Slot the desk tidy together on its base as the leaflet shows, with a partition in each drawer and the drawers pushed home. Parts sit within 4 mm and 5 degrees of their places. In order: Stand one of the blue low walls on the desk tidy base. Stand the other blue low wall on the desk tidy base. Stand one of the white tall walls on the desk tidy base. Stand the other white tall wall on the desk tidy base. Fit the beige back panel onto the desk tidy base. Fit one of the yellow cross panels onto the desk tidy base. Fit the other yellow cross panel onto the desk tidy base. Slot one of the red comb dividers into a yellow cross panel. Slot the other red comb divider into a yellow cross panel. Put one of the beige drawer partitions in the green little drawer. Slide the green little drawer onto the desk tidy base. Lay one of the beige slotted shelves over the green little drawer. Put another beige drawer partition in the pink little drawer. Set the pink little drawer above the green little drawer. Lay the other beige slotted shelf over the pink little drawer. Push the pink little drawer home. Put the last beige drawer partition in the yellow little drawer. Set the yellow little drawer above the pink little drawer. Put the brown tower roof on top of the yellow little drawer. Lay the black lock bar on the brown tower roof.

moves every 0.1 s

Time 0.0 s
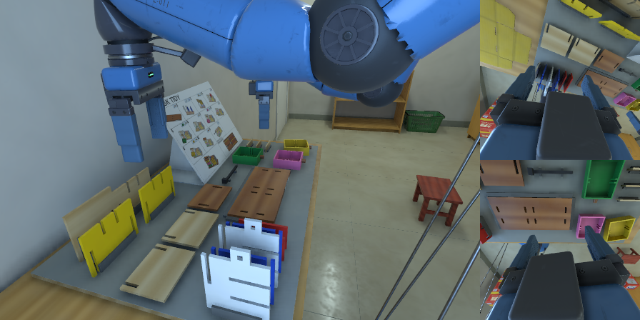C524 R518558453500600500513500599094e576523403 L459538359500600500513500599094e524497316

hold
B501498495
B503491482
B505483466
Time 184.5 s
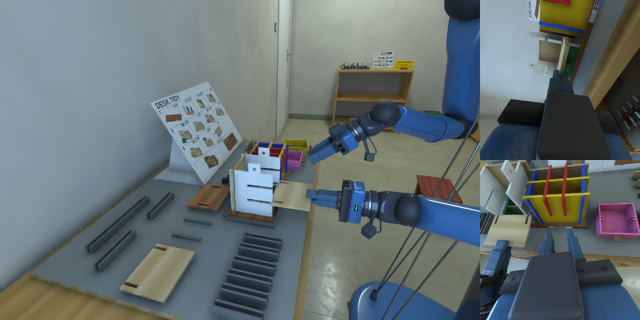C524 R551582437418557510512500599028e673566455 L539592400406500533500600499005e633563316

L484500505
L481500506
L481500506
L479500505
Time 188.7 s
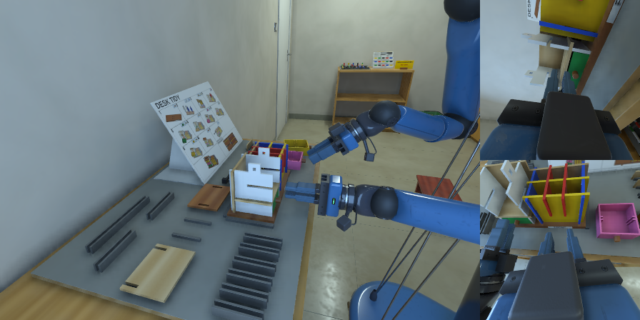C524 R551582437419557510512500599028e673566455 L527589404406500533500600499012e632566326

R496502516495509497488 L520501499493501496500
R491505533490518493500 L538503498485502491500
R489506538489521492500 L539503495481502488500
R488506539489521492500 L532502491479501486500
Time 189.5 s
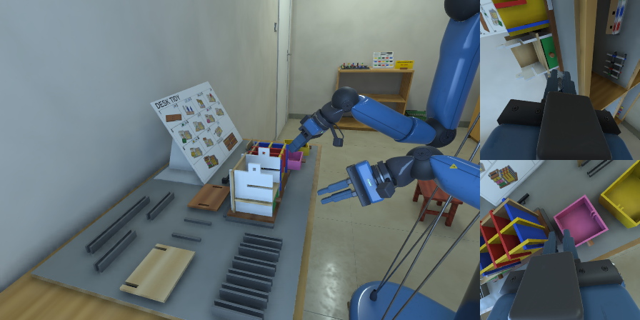C524 R542587468444578529566521572016e649570448 L547590393417552521536578448012e635560311

R481504539487524491500 L499495470482505475500
R481503537487523491500 L495493468485507476500
R482503535488522491500 L491492467487509477500
R483504533489520492500 L487491466490512480500
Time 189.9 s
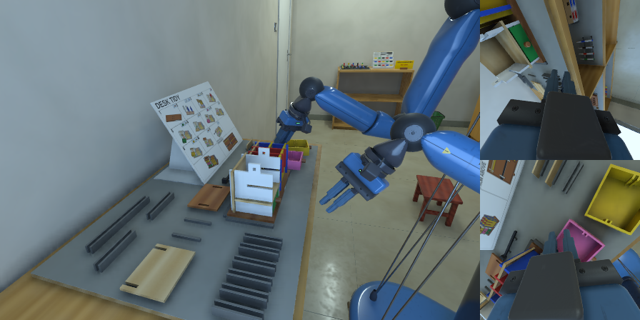C524 R534588485466590527589522539016e626566453 L545587379444582512551546427012e640564328

R483505532489520493500 L485490464492513483500
R482505533488521493500 L485489463494513487500
R480506537487523491500 L485488464495512490500
R480507539486524491500 L488491471496508494500
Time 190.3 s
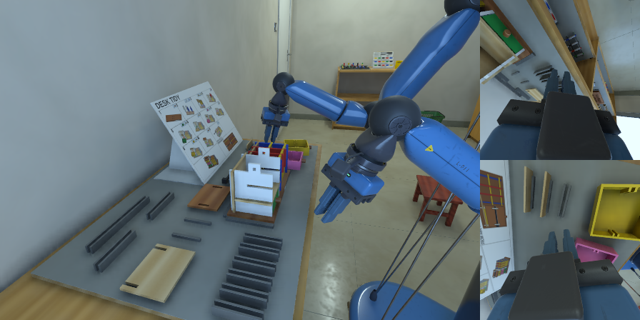C524 R527591498482596519598517508016e607557464 L539583366462592513543530415012e627569344

R480507538487523492500 L492494481497504497500
R484507532489520493500 L496497489498501498500
R489506524492515495500 L498498495
R494505514495509497500
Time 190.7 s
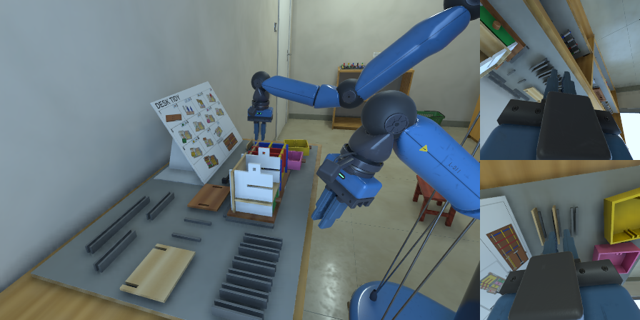C524 R519595515499600502596502471016e591541478 L536581359468594512539525411012e622569345

R497503506498504499500
R499501502
R500500500500500500500
L500500500
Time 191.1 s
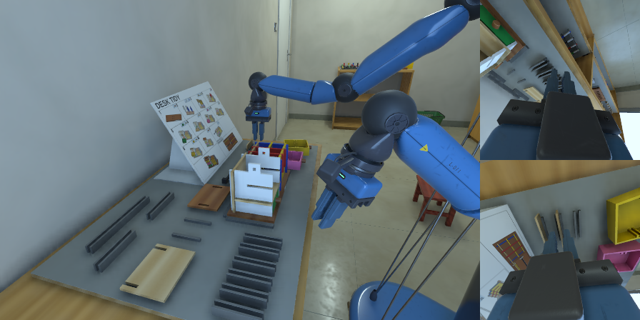C524 R519595517500600500595500468016e589539480 L536581359467594512540525412012e622569345

R500500500
hold
R500504500
R500510500
R500514500
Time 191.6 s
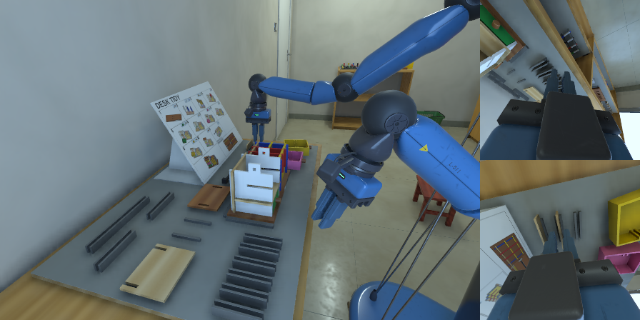C524 R519598517500600500595500468016e589538480 L536581359467594512540525412012e622569345

R501515500
R501511500
hold
hold
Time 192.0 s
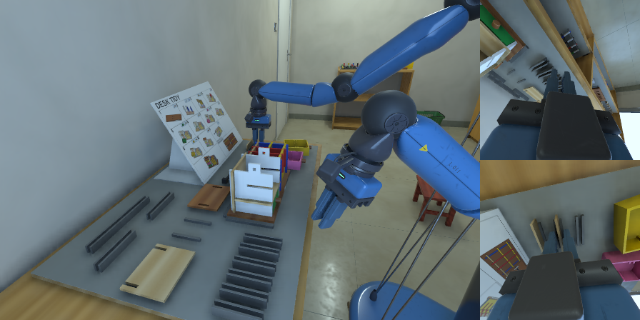C524 R519602517500600500595500468016e589538480 L536581359467594512540525412012e622569345

R500500499
hold
R500500500500500500484
hold
hold
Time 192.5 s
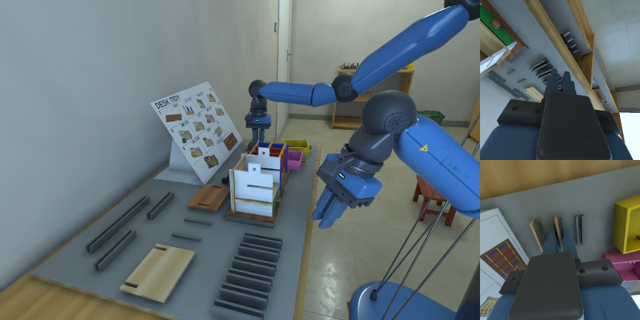C524 R519603517500600500595500468016e589538480 L536581359467594512540525412012e622569345

R500499500
hold
hold
hold
hold
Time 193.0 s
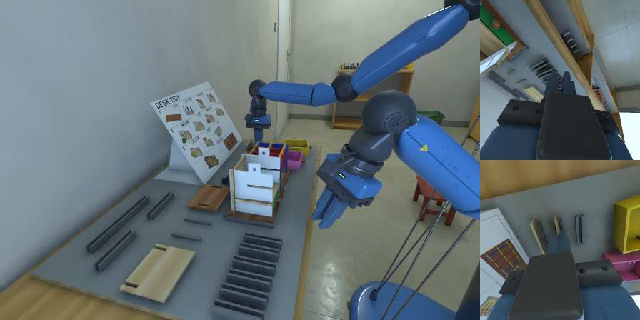C524 R519602517500600500595500468003e589538480 L536581359467594512540525412012e622569345

R500497500 L500497500
R500491500e501492500 L500491500e499492500
R500483500e501484500 L500483500e500483500
R501479500e501480500 L501479500e500479500
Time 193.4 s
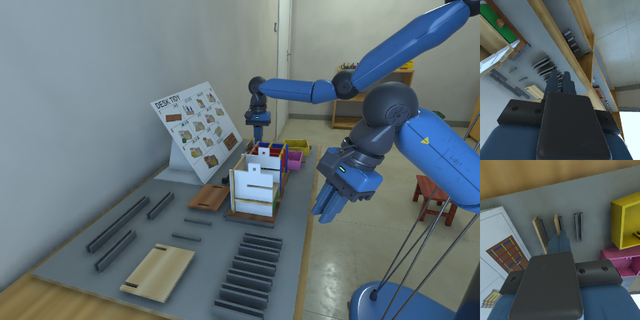C524 R518598517500600500595500468003e589535480 L535577359467594512540525412012e621566345

R501481500e501480500 L501481500e501480500
R500487500e500485500 L501487500e502485500
Re500493500 Le501493500
hold
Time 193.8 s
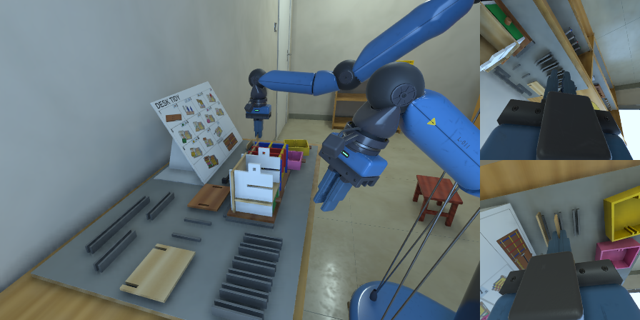C524 R519593517500600500595500468003e589528480 L536571359467594512540525412012e622559345

hold
R500499500
L500499499
R504498495
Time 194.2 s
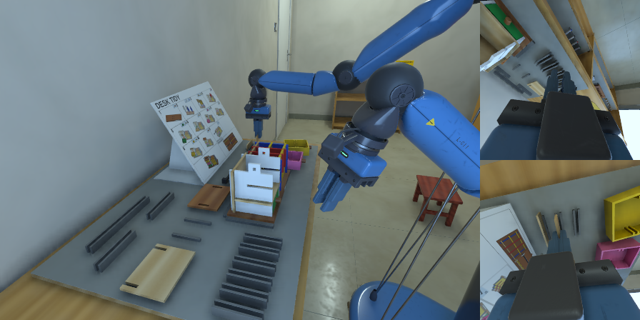C524 R519593517500600500595500468003e589529480 L536571359467594512540525412012e622560345

R513496480500501501500
R522495466500501502500
R529495457
R531496453
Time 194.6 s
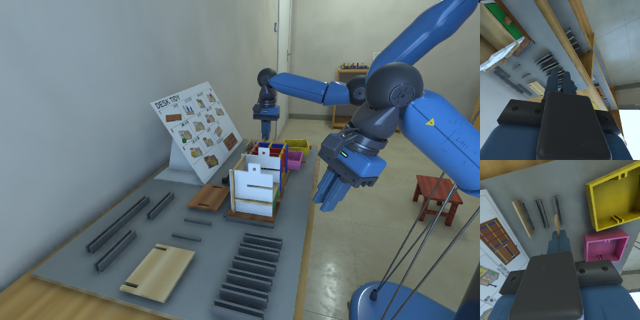C524 R527591504498600500594502467003e600542471 L536571359467594512540525412012e621560345

R532499452499500498500
R531501453
R528503457
R523503466500500499500
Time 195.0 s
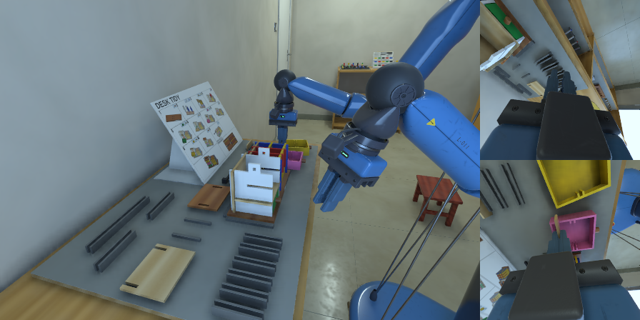C524 R539591483499600500594501467003e614552459 L536571359467594512540525412012e622560345

R514503480
R506502491
hold
R500501499
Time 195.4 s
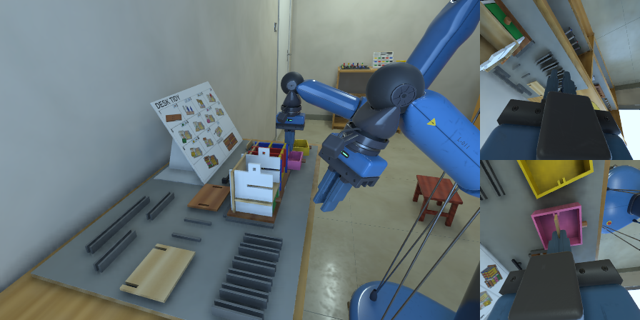C524 R543592477500600500594500467003e618553457 L536571359467594512540525412012e622560345

hold
hold
hold
hold
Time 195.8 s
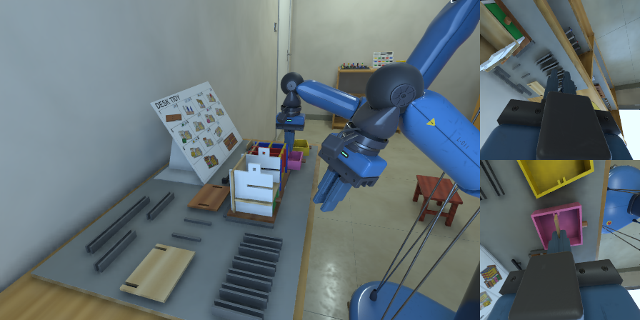C524 R543592477500600500594500467003e618554457 L536571359467594512540525412012e622560345

R500502499
R500505499
R500506500
R500506500
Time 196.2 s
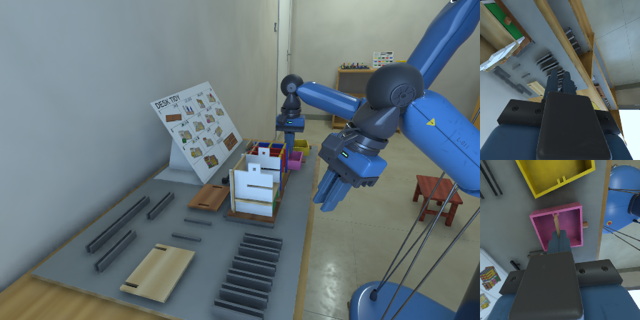C524 R543594477500600500594500467003e618554456 L536571359467594512540525412012e622560345

R500504500
hold
hold
R500508500
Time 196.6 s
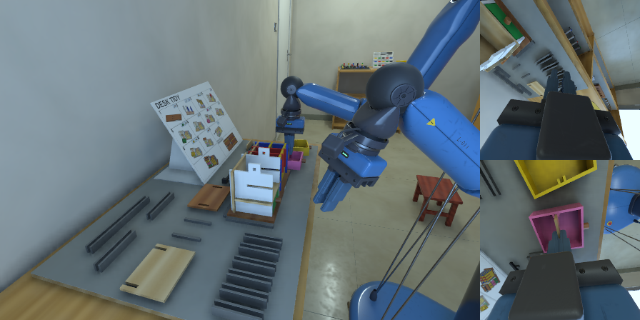C524 R543595477500600500594500467003e618554456 L536571359467594512540525412012e622560345

R500516500
R500515500
R500510500
R500505500
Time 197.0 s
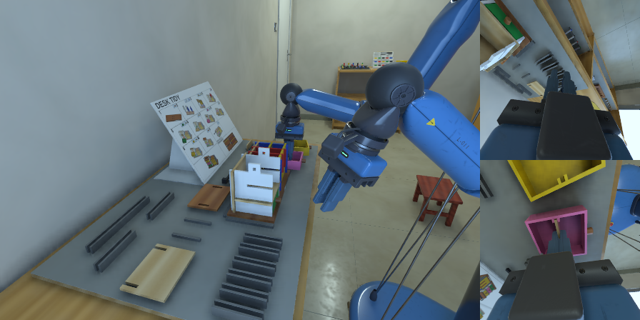C524 R543601477500600500594500467003e619554456 L536571359467594512540525412012e622560345

hold
hold
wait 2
R500500500500499500525
hold
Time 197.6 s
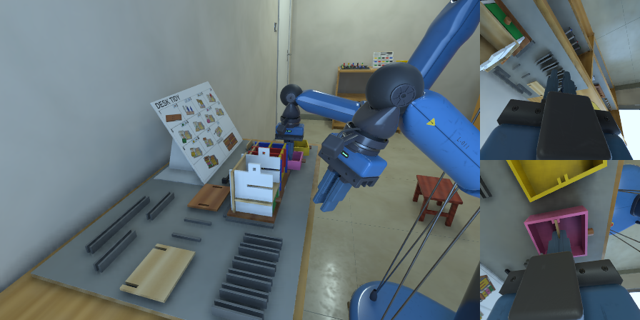C524 R543601477500600500595500468003e619554456 L536571359467594512540525412012e622560345

hold
hold
hold
hold
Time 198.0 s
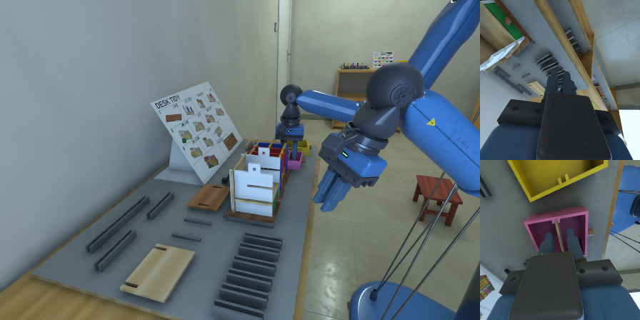C524 R543601477500600500595500468028e619554456 L536571359467594512540525412012e622560345

R500492500500499500500
R500479500501495500500
R501477500503487501500
R502485500505477503500
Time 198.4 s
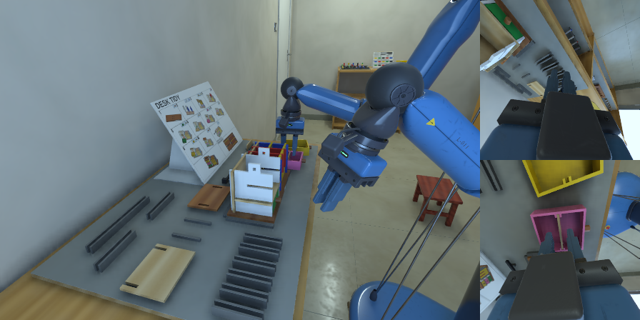C524 R543595477499600502597502478028e619554456 L536571359467594512540525412012e622560345

R505492500506472503500
R509494498507470503500
R514494496507469504500
R521495494507469504500
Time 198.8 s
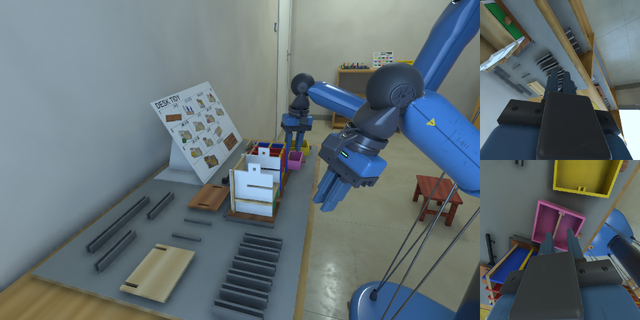C524 R547591476490599510597507524028e627557453 L536571359467594512540525412012e622560345

R524496493507470503500
R524497493507470503500
R520500494506470504500
R514502495506470504500
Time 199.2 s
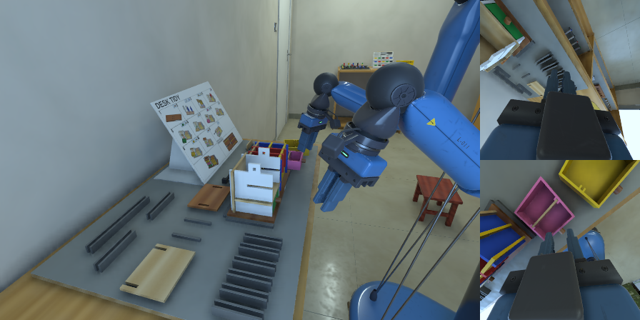C524 R557590472479597513575507566028e643560449 L536571359467594512540525412012e622560345

R509504497506472503500
R505505498506475502500
R502504499505479502500
R500504499504484502500
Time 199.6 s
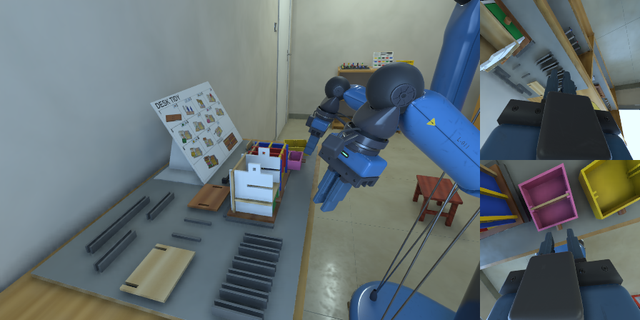C524 R559592471471595513547503588028e651560448 L536571359467594512540525412012e622560345

R499504500503489502500
R500504500502493501500
R500503500501496500500
hold
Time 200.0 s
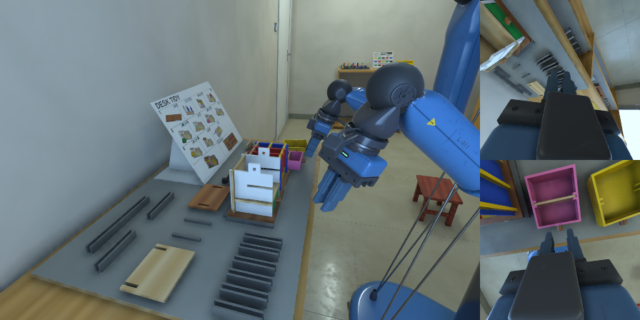C524 R559594471468594512532500595028e653560447 L536571359467594512540525412012e622560345

hold
hold
R499510501
R498520501
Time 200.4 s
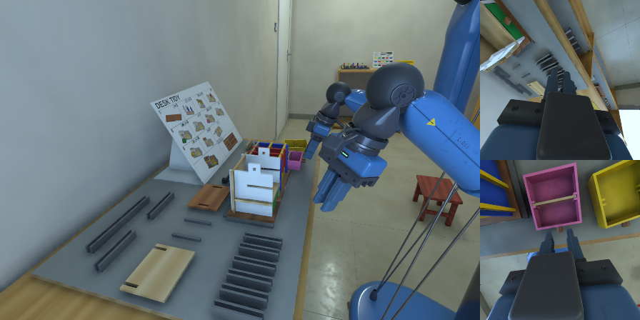C524 R559597472468594511532500595028e653560447 L536571359467594512540525412012e622560345

R498521501
R497518501
R498510500
R500503500
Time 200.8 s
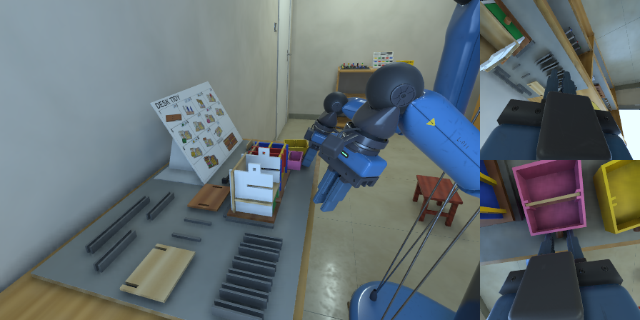C524 R558603472468594511532500595028e654560447 L536571359467594512540525412012e622560345

hold
hold
R500499500499500500472
hold
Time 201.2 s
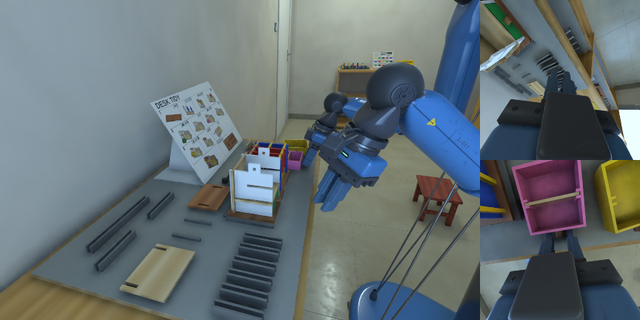C524 R558603472468594511532500595028e654560447 L536571359467594512540525412012e622560345

hold
hold
hold
hold
R501498499
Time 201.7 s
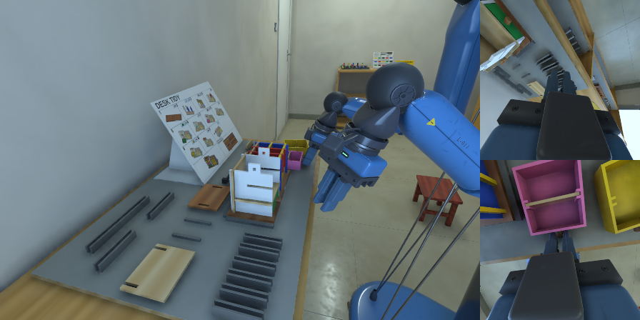C524 R558603472468594511532500595013e654560447 L536571359467594512540525412012e622560345

R505491497
R512484492
R523480480499500500500
R532479469498501500500
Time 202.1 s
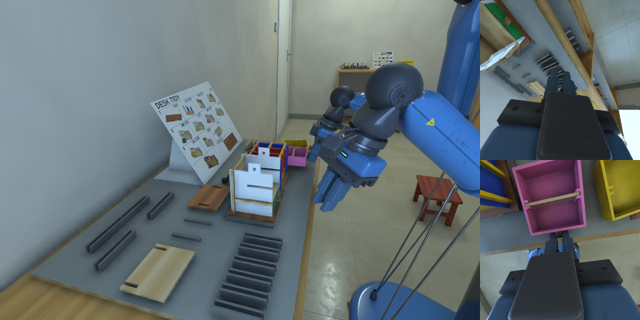C524 R563597467468594510533501595013e659559446 L536571359468594512540525412012e622560345

R530480459498500500500
R522483453498500500500
R511488448498500500500
R501492446498499500500
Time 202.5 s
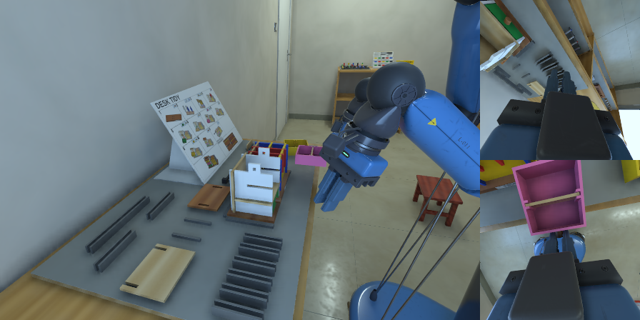C524 R572590447467594509533503594013e667558450 L536571359467594512540525412012e622560345

R491494446
R485496446499499500500
R481497447499498501500 L500500500
R478498448
